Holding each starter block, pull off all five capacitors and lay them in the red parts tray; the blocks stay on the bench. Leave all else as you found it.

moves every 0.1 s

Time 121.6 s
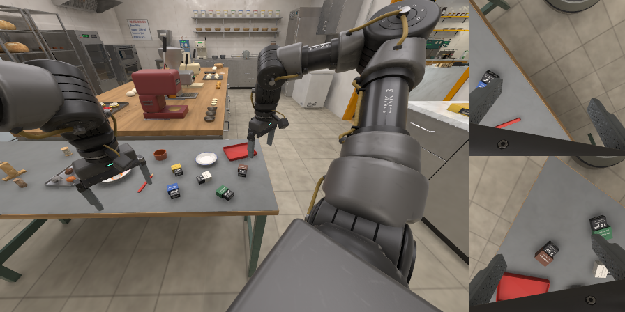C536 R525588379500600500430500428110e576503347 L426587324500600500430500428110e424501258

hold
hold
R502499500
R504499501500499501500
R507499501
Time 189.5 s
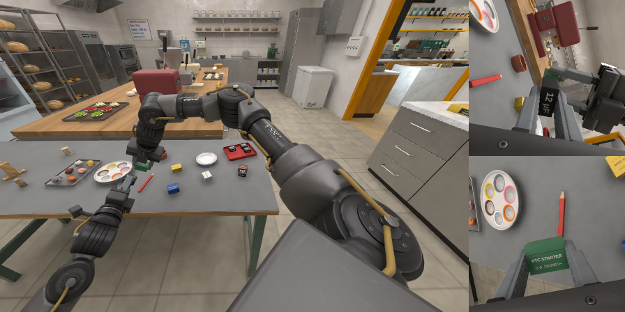C536 R406606378450585519587548514044e503539364 L404605357488500599550413506019e393621229

R564507493505485491500e547489515
R567508491505484490500
R567509491505484490500
R566509492505484489500
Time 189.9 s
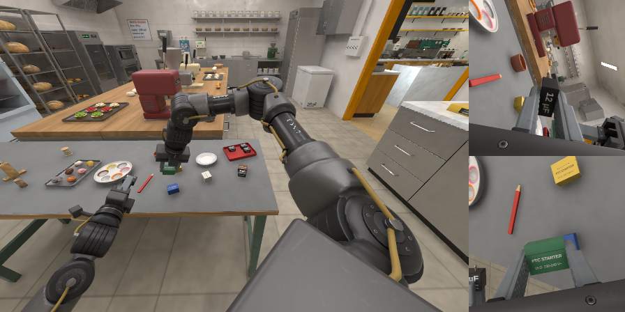C536 R436610375459590516586533539044e524536370 L404605357488500599550413506019e393621229

R566509492505484489500
R567508491505484489500
R567508491505485490500e546498500
R566511492505485490500e544500498
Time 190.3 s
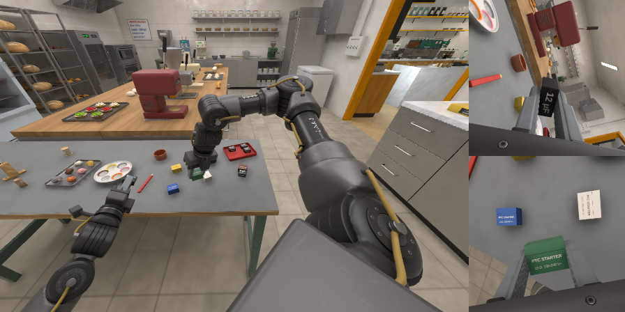C536 R464613371469594515578516560044e544535371 L404605357489500599550413506019e393621229

R560522493505484489500
R552533494505485489500
R532540496503489492500
R515540498502493495500
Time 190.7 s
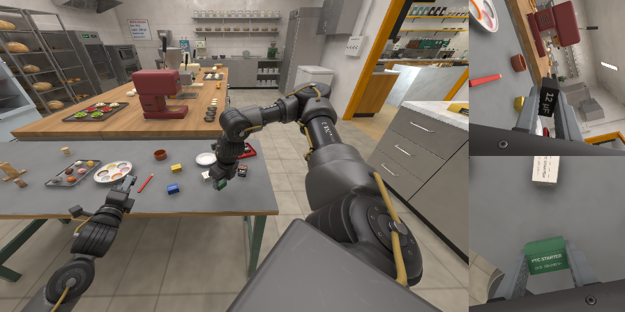C536 R485626369479596516565502576044e556541371 L404605357488500599550414506019e393621229

R504530500
R500517500
R500507499
hold
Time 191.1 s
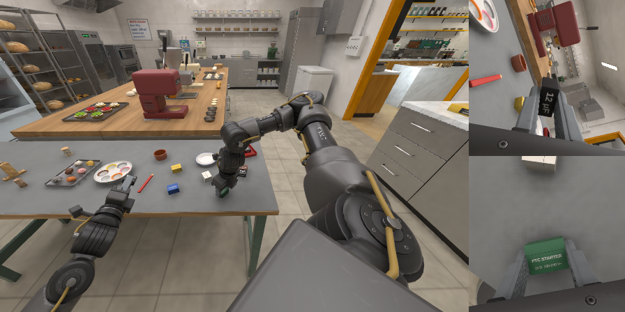C536 R486635369480597516563500577044e555546372 L404605357488500599550413506019e393621229

hold
R500500500500500500523
hold
hold
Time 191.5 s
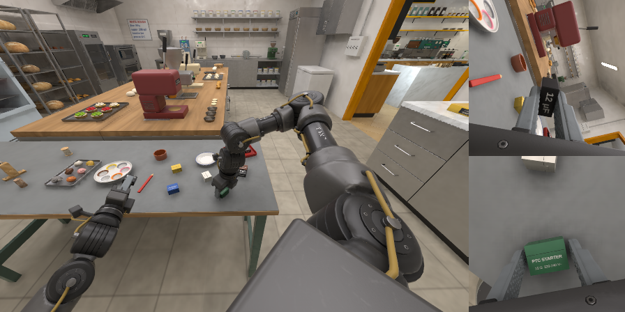C536 R486635369480597516563500577063e555546372 L404605357488500599550413506019e393621229

hold
hold
hold
R500488500
R498474500e502482497
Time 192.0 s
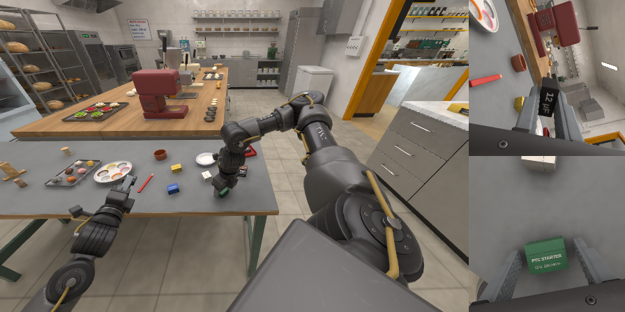C536 R486633369480597517563500577067e555545372 L404605357488500599550413506019e393621229

R490461500499505503500
R478455501498510507500
R461463503498512509500
R447477505498513509500
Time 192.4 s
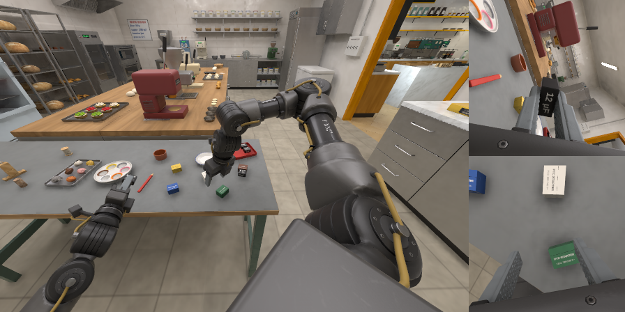C536 R477616370473595517572507569067e552536371 L404604358488500599550414506019e392621229

R439486506497514509500e457491501
R436490506497515510500e454494499
R437492506498514510500e454499498
R437491506498514511500e455501496
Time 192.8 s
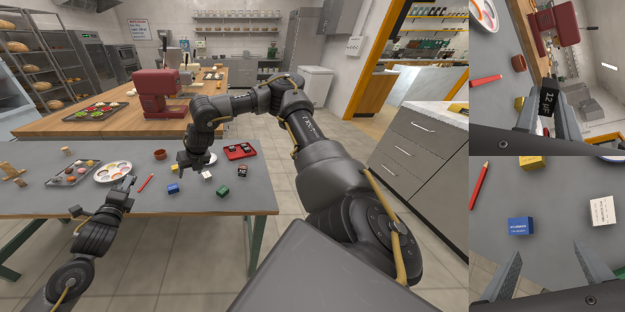C536 R451612372465591520583520552067e533534371 L404604357488500599550413506019e393621229

R437491506498514511500e454500493
R437492506498515511500
R437492506498515510500
R437492505498514511500
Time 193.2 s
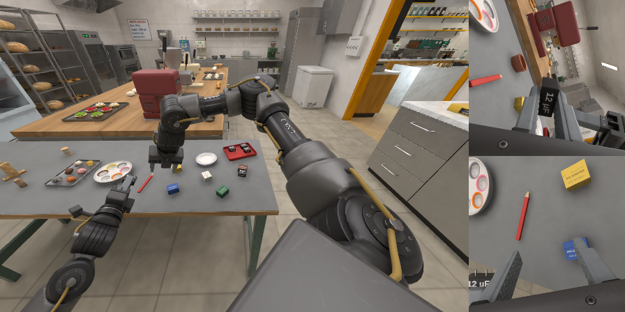C536 R427609375457587525588533535067e513535367 L404605357488500599550413506019e393621229

R442492495498514511500
R449492483498514510500
R470495470499512508500
R490497462500508506500
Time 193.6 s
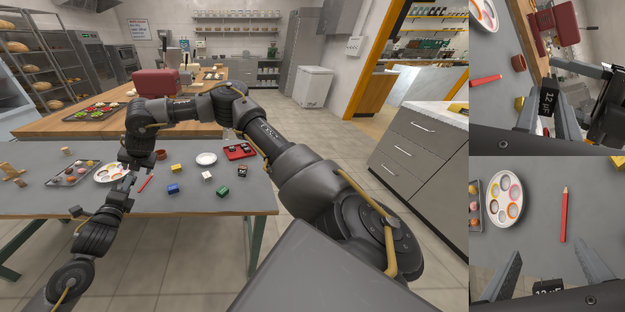C536 R403605368451581532587547514067e496537360 L404605357488500599550413506019e393621229

R502499466500504504500
R504499477e494494495
R502501489
R500501496500500499460
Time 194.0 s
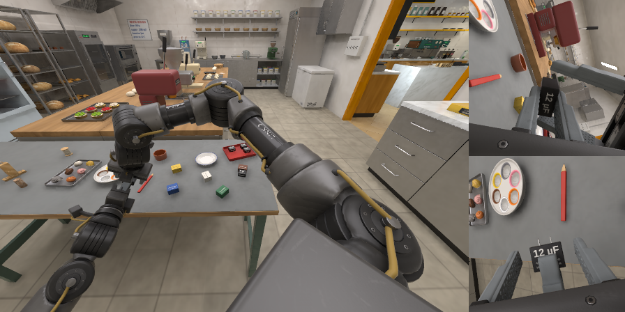C536 R404605358449579534586551511067e493536358 L404605357488500599550413506019e393621229

R500500499500500500460
R500499500500500500460
R501500501500500500460
R500500500500500500460
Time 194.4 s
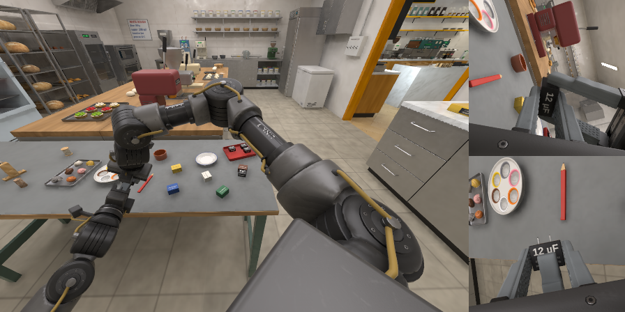C536 R404605358449579534586550511037e493535358 L404605357488500599550414506019e393621229

R500500500500500500490
R500500500500500500490
R500499500500500500490
hold
hold
R500500500
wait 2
L501500499500500500527
hold
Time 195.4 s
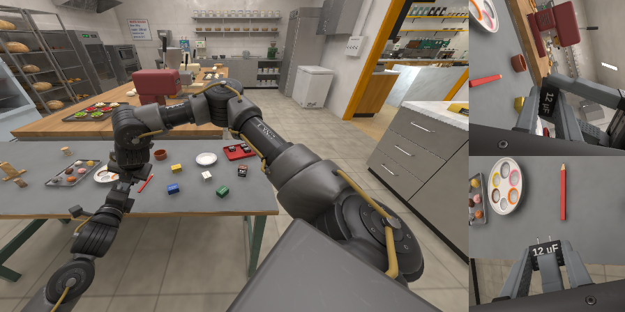C536 R404605358449579534586550510037e493536358 L404605357488500599550413506019e393621229

hold
hold
hold
hold
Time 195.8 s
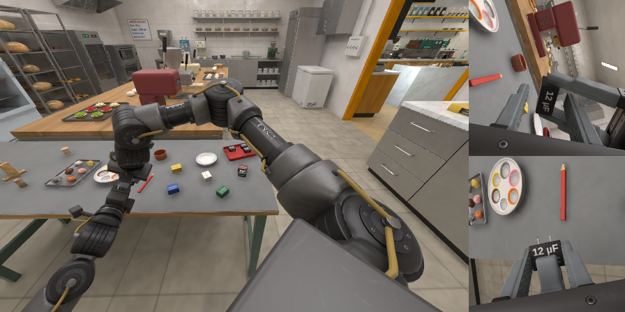C536 R404605358449579534586550510037e493536358 L404605357488500599550413506046e393621229

R499500506
R498500517
R502500531500499499500
R510502544501498497500
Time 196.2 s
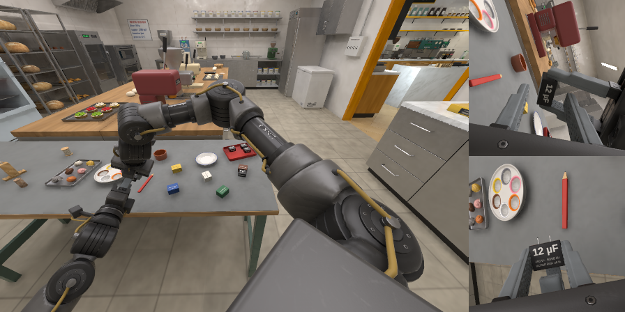C536 R404605365450580534586549511037e495537360 L404605357488500599550413506046e393621229

R523504549502497495500
R538505544502497493500
R548505539502497493500e538496515 L500500504
R551506536502497493500 L499499510
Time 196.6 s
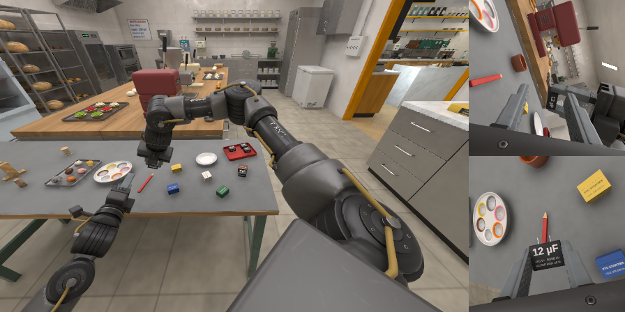C536 R418607384456583534590541516037e508537366 L404605358488500599550413506046e393621229

R552506536502496492500 L498499515
R551507536501496492500 L498500517
R551507536502497492500 L498501513
R551506536502497492500 L500499506
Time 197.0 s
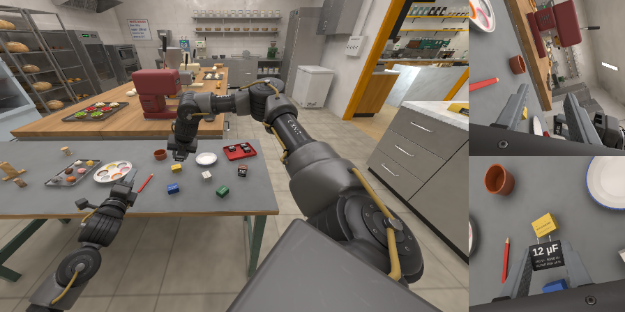C536 R440610399464587533593530522037e525537370 L403605364488500599550413506046e395618234

R551505535502497492500e531499504
R550506535502497492500e528500503
R550506536502497492500e527501502
R551506537502497492500e526502501 L499501500
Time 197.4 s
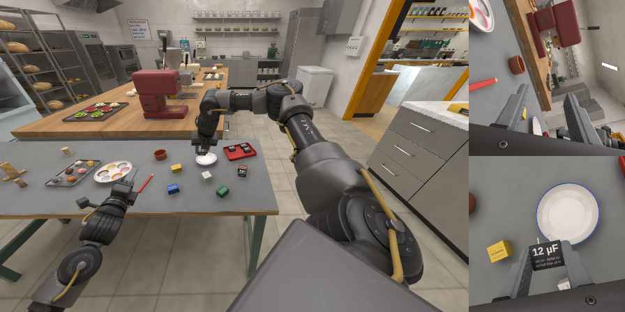C536 R462613415472590534594519527037e538538372 L403605365488500599550413506046e395618235

R551506536502496493500e525501500
R551507536502496493500
R549508535502497492500
R547513535502497492500
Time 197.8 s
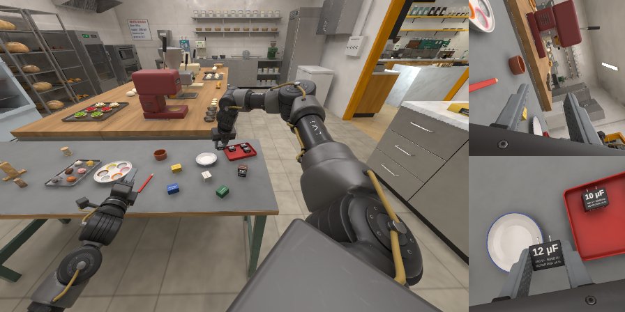C536 R484616430480592535594508533037e547539372 L403605365488500599550413506046e395618235

R539516531502497493500 L500500500
R528516523502498496500
R517511514501499497500
hold
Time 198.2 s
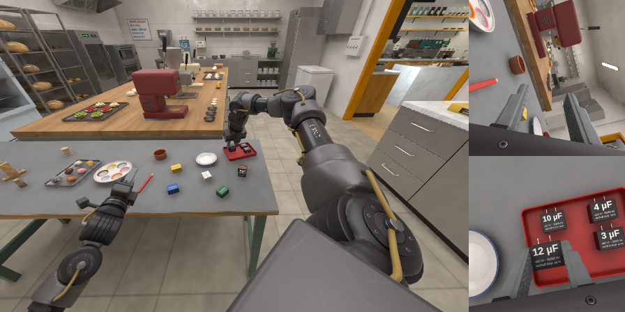C536 R497622440486592536593500536037e548543372 L403605365488500599550414506046e395618235

R500500500
hold
hold
R500510500501501501500
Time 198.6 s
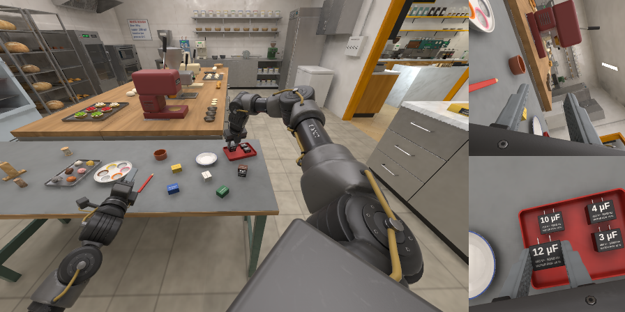C536 R497623441486592536593500536037e548543373 L403605365488500599550413506046e395618235

R500519500
R501521500500501500500
R500518500
R500514500
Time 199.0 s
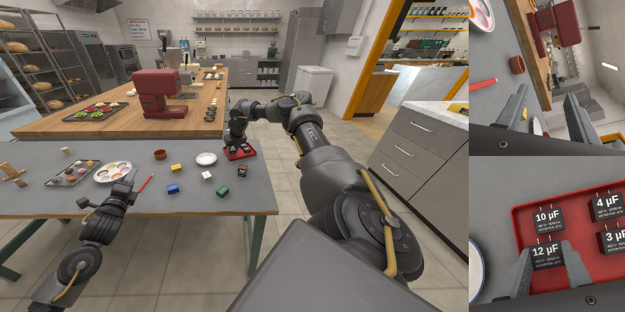C536 R497631441486592537594500535037e548548373 L403605365488500599550413506046e395618235

R500511500
hold
R500502499
hold
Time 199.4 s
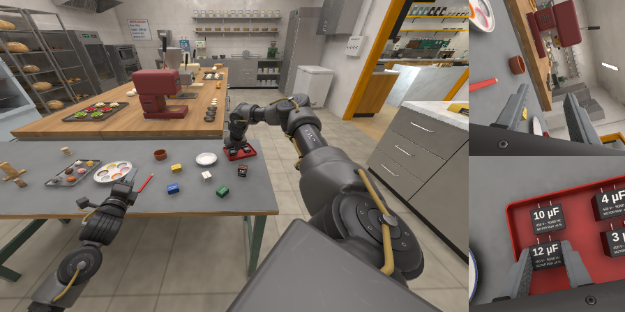C536 R497634441486592537594500535037e547549373 L403605365488500599550413506046e395618235

R500500499500500500510
R500500500500500500507
hold
hold
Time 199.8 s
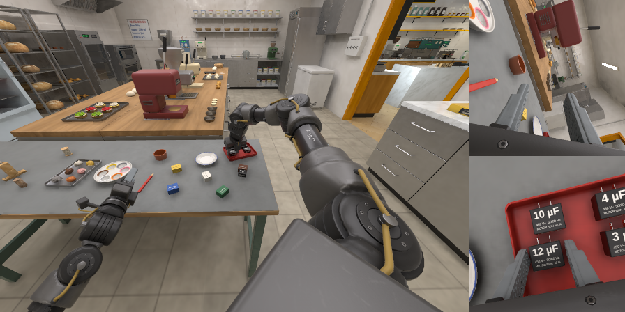C536 R497634441486592537594500535044e547549374 L403605365488500599550413506046e395618235

hold
hold
R500489500
R501477498500501500500
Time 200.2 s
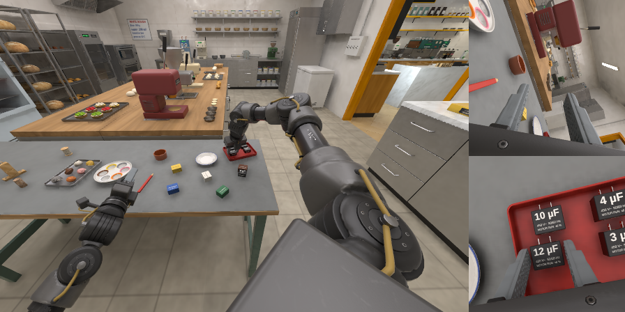C536 R497631441486592537594500535044e548549373 L403605365488500599550413506046e395618235

R505466489498508500500e506479497
R509463477496515500500e509477496
R514476462495520499500e516483495
R519493451494523499523e520492496
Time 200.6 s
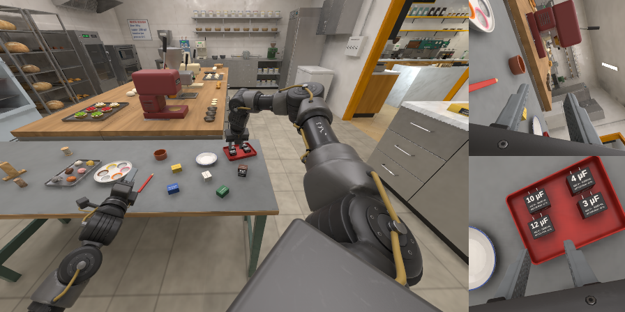C536 R501619432493594535599501517044e553540372 L403605365488500599550413506046e395618235

R521504447493524499500e518498497
R521508449493523499500e517500497
R516507459495518499500
R511505470496512499500
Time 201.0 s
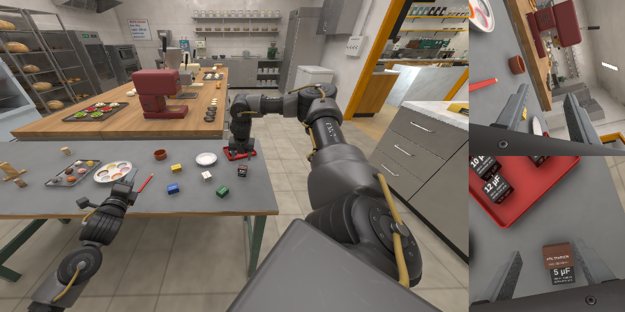C536 R509622410504596527599501483067e560540371 L403605365488500599550413506046e395618235

R506503484497507499500e502497499
hold
R499500499500500500500
R500501499
